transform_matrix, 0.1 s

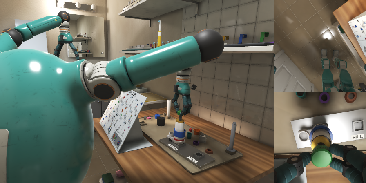R 338 -502 196, 0 1 -100, -80 -60 0, 25, tips 0 -22 145, 12 21 146, -12 21 146. L 492 193 442, 0 0 -100, 0 -100 0, 126, tips 0 75 145, 12 -74 147, -12 -74 147. Base. Camera -503 -444 463, 96 18 -21, 19 -98 1
right matrix: 0.602 -0.798 -0.005 0.338 -0.798 -0.602 0.005 -0.502 -0.007 0.001 -1.000 0.196; gripper: 0.025; thumb: 0.000 -0.022 0.145; index: 0.012 0.021 0.146; middle: -0.012 0.021 0.146
left matrix: 1.000 -0.001 0.000 0.492 -0.001 -1.000 -0.004 0.193 0.000 0.004 -1.000 0.442; gripper: 0.126; thumb: 0.000 0.075 0.145; index: 0.012 -0.074 0.147; middle: -0.012 -0.074 0.147
base: 0.000 0.000 0.000

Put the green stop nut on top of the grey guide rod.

right matrix: 0.889 -0.458 -0.006 0.337 -0.458 -0.889 0.003 -0.502 -0.007 0.000 -1.000 0.196; gripper: 0.031; thumb: 0.000 -0.024 0.145; index: 0.012 0.024 0.146; middle: -0.012 0.023 0.146
